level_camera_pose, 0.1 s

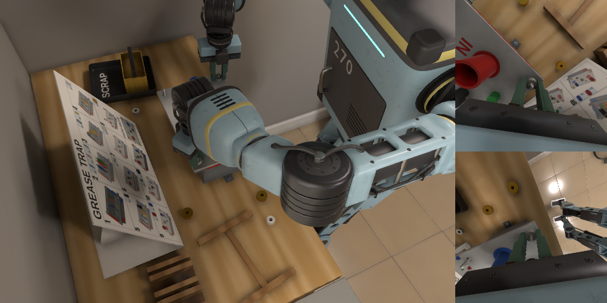R 6 730 799, 0 100 0, 98 0 22, 20. L -42 729 502, 1 100 0, -53 0 -85, 20. Base. Camera 1705, 4 81 58, 100 -5 0
R501682450500600500598500522020 L490682376501600500447500415020 B500500500

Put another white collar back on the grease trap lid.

R501683450500600500598500522017 L490683375501600500447500415017
